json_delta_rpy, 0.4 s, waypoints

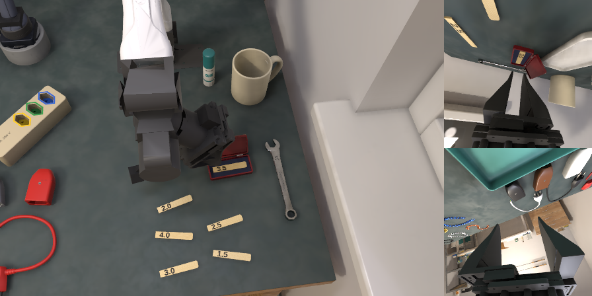R 304 -300 124, 67 5 -74, 11 98 17, 75. L 358 383 58, -3 69 -72, -100 -8 -4, 20. Camera 698 333 718, -48 9 -88, 13 99 3

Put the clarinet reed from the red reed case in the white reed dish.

{"left": {"position": {"x": 1.4, "y": 3.5, "z": -41.5}, "rotation": {"roll": -1.5, "pitch": 1.3, "yaw": -0.7}}}
